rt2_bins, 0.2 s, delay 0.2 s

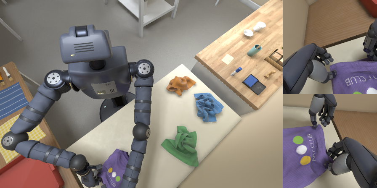R 565 -117 906, -7 26 -96, 97 -19 -12, 14, tips 15 35 124, 21 66 125, 4 63 125, -12 60 122, -28 63 109. L 689 -58 910, -19 -5 -98, -69 72 9, 25, tips 15 -27 124, 21 -67 125, 4 -66 125, -13 -67 122, -28 -69 110. Base. Camera 466 136 1839, -38 8 -92, 16 99 2

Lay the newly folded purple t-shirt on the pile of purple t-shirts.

0 130 117 143 124 122 145 191 128 124 128 128 129 128 128 130 128 128 133 128 129 134 128 117 135 144 124 121 141 189 128 128 128 128 128 128 128 128 128 128 128 128 128 128 128 128 128 128
